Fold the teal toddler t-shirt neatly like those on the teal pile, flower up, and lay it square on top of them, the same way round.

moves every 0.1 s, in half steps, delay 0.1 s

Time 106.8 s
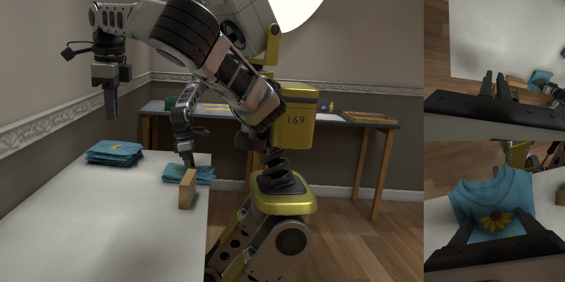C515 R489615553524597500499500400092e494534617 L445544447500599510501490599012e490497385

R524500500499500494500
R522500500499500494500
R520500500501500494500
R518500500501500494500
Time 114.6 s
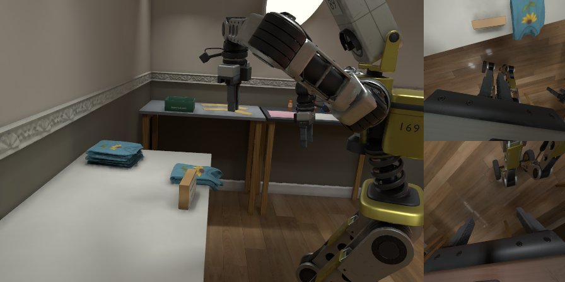C515 R597589578513599493455500411092e647527625 L517544495505599509546490588012e530497420

hold
R500500498
R497502492496498502500
R490506481488498503500
R483510468480496504500
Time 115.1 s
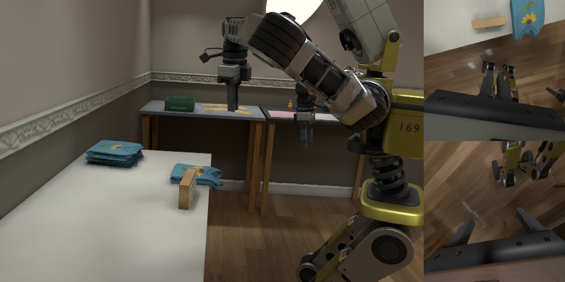C515 R596590575512598487456494410092e647527625 L517544495505599509546490588012e530497420

R476510456473496506500
R469510445467496509500
R463508435461496513500
R454506428456498518500e486522503
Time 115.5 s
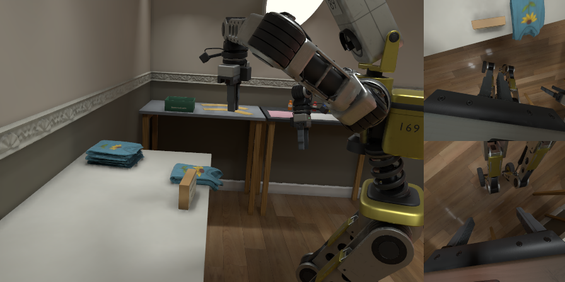C515 R590591564507594466460471413092e643529625 L517544495505599509546490588012e530497420

R444500425452502522500e486530501 Le500500500
R436494426450508524500e484532499
R426488429449514528500e482530498
R417486439451518530500e482536498
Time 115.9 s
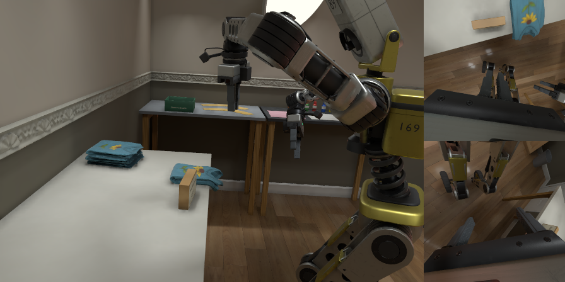C515 R576591548489575435464436432092e639535625 L517544495505599509546490588012e530496420

R410484454453526532500e488542497
R404484472457534532500
R400490491463542531500
R401498512469546529500
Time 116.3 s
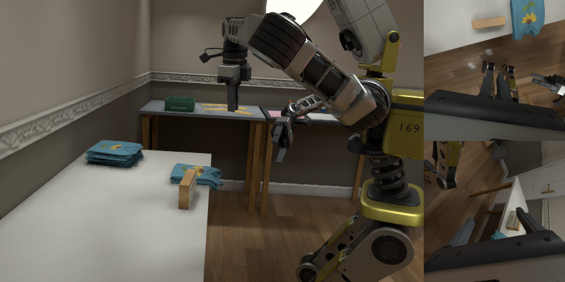C515 R555588541457546422470411464092e636544624 L517544495505599509546490588012e530497420

R407510530478550524500
R418522547484554519500
R429532558491556515500
R444542567495554510500e505540486
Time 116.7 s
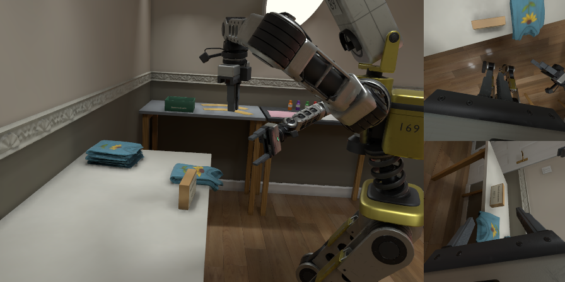C515 R536593552421527444476404488092e635554622 L517544495505599509546490588012e530497420

R460550571500550504500e509542485
R474556570504546500500e509538485
R485552563506540499500e507530487
R493548554506534495500e507524489
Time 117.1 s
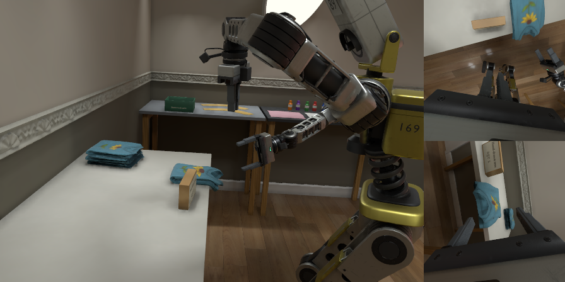C515 R531603565409527470473404494092e637562619 L517544495505599509546490588012e530497420

R498542544506528495500e505520490
R501532532504520496500e505514492
R502518520502512496500e504508496
Re502504498
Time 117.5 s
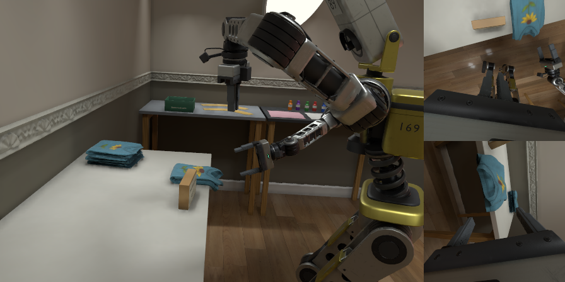C515 R531610572406531486469405495092e638566617 L517544495505599509546490588012e530497420

R502502502500502500500
hold
hold
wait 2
L501502506502500500500
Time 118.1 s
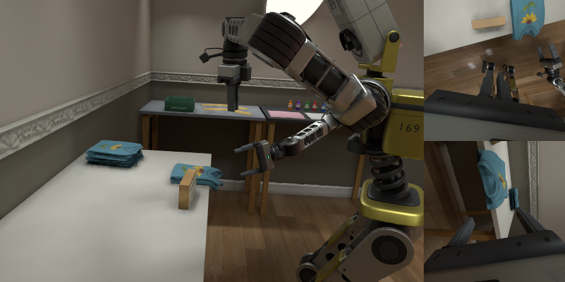C515 R531610573406531486469405496092e639566617 L517544495505599509546490588012e530497420

L501506514504502498500
L502512524508504497500
L503516532512504495500
L507518541514504495500e493502511
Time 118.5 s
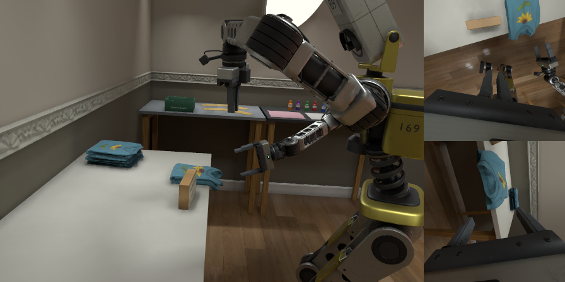C515 R531610573406531486469405496092e639566617 L518546500507599515547483587012e528498421

L508520549516504495500e493500515
L509522557521506494500e488506519
L509526563523506492500e484512521
L510526569525504492500e484514523
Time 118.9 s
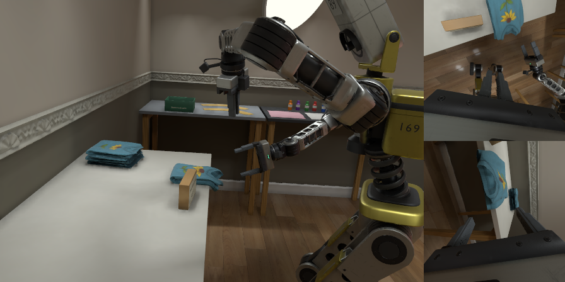C515 R531610573406531486469405496092e639566617 L520551512513595528549469581012e526499426

L514526575529502490500e484516525
R500500500 L515526582533502489500e482518527
L515526586535502491500e479524528
L515524586535500491500e479528530
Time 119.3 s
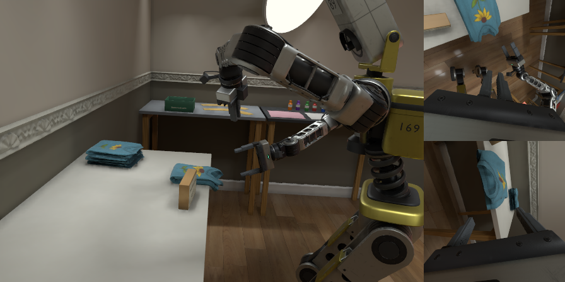C515 R531610573406531486469405496092e639566617 L523557530520585549548448571012e522503432

L515522588537496489500e481528531
L515520588539494489500e483528533
L513520585541492489500e483534535
R500500500 L511518583541488489500e483538537
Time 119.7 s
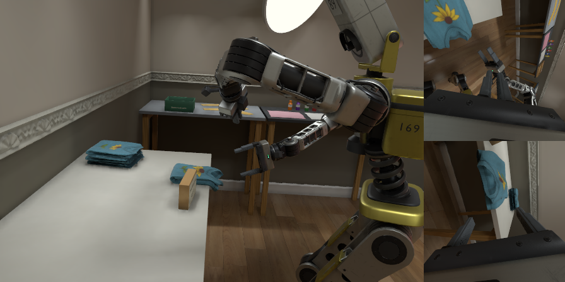C515 R531610573406531486469405496092e639566617 L526562549524566571540426554012e518510439

L507516579541484489500
L506514573541482491500
L502512566541478491500
L499512558539474489500
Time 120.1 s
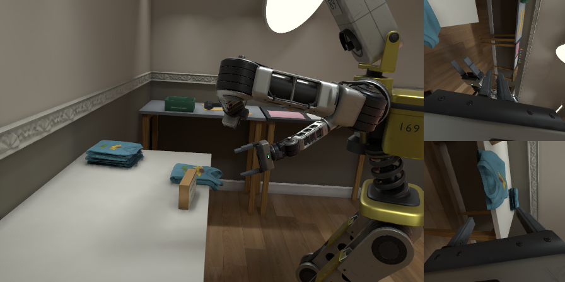C515 R531610572406531486469405496092e639566617 L527565565517539590528410534012e515521447

L496512550537470489500e493560532
Re502500500 L493514538535466489500e496570528
L488518525533464487500e500572522
L483518515531460487500e504576518
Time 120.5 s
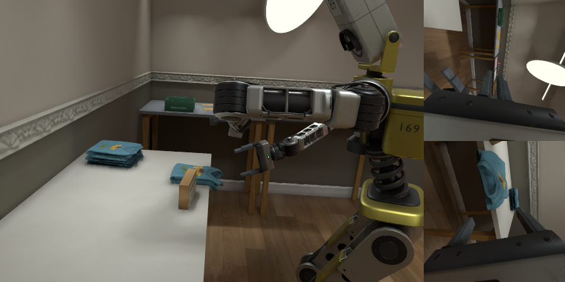C515 R531610572406531486469405496092e639566617 L526568574496514599514402514012e514535453

L480524502525456486500e510580519
L479530490521454486500e515578515
L476536478515452485500e519576514
L477544468511452487500e523574512
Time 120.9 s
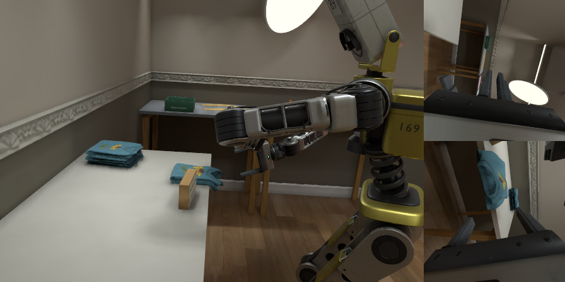C515 R531610572406531486469405496092e639566617 L521575572464500593500400500012e517552457

L479550460505452486500e527572508
L484552452501452486500
L489554445497452486500
L495558441495456488500
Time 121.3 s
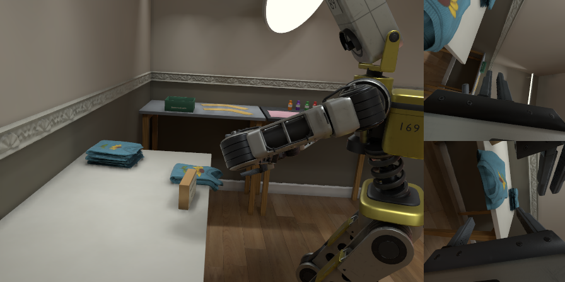C515 R531610572406531486469405496092e639566617 L518587562433505574490401498012e523566458

L501556440491458487500
L505554438489460487500e534552499
L509550439489464487500
L513546441487468489500
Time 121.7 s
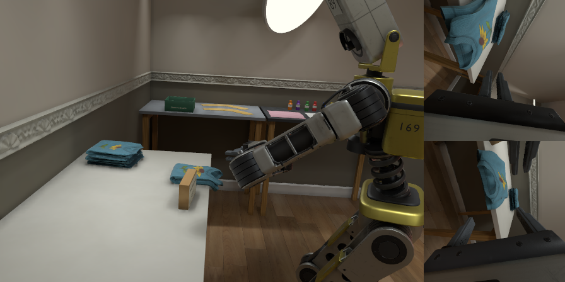C515 R531610572406531486469405496092e639566617 L519600547414519548480402501012e530577458

L515540447487472491500
L516536453489476491500
L516530457489478491500
L515524463491482493500
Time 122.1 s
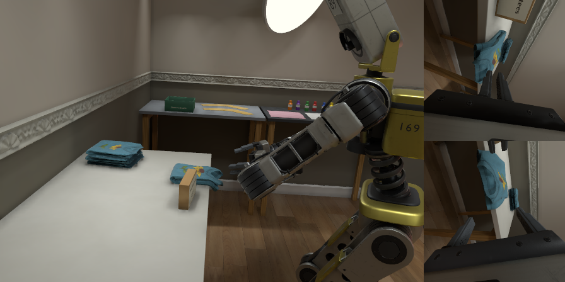C515 R531610572406531486469405496092e639566617 L522607537409527532473404506012e535583458

L512518473492488495500
L508512481494492496500
L505506488496494498500
hold
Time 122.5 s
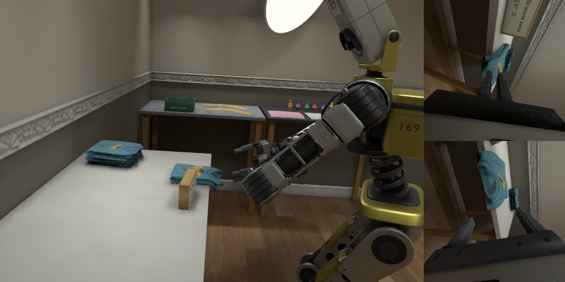C515 R531610572406531486469405496092e639566617 L524610533408531524470405508012e537585458

hold
hold
R496506498 L500506502500500500514
R492512495500500500497 L502514504500498500529
R491516493 L502518504
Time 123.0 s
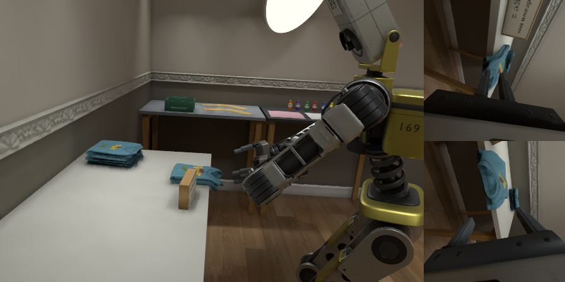C515 R530612572406531486469405496090e638567616 L524611533408531523470405508041e538586459

R489516491 L502518504500498500515
R485518491 L497518506
R483516490 L495516508500498498512
R483516490 L491516507500496498500
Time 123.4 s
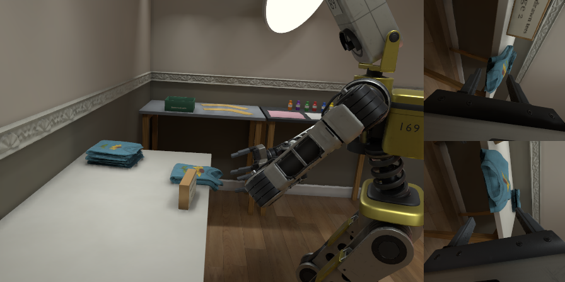C515 R527615570406531486469405496089e635571614 L524615534408532522469405507068e540587460

R481514490 L490514505500496500509
R477512490 L486512505
R473510490 L481512506500498500505
R471508491 L475510506500496500500
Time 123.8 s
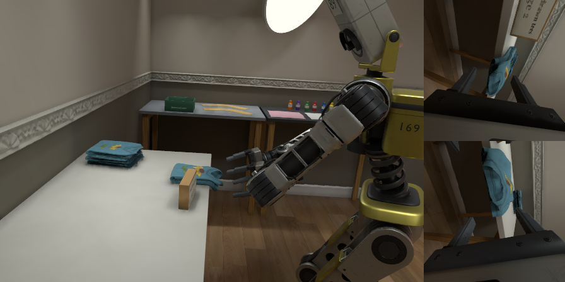C515 R522618568406531486469405496089e630574611 L521618536407532520469405507082e541587461

R468506493 L471506506500496500503
R465504491e462500493 L467502507
R465502491e460498493 L465502505500498500500
R462500495e465500491 L463502505500496500500
